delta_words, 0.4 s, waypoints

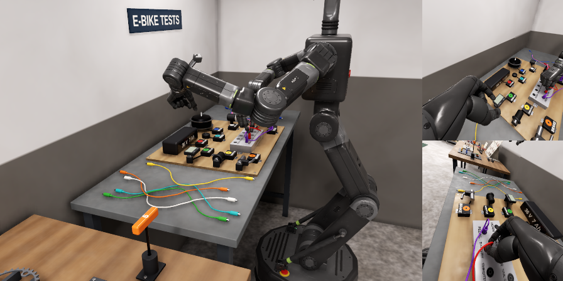R 175 510 1484, 17 96 -22, -79 1 -61, 0, tips 15 36 124, 16 56 125, 7 44 72, -10 40 64, -22 39 57. L -81 309 1185, 45 82 35, 62 -1 -78, 10, tips 15 -29 125, 15 -64 126, 6 -44 74, -10 -40 66, -21 -39 60. Base. Camera 1421, -1 35 94, 100 2 0

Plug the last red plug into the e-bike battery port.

R right 0 open 10t500494500i499508500m500500502r500500502l501500502 L right 0 tipaway 0 open 1t500500500i499500500m500500500l501500500 B500500500
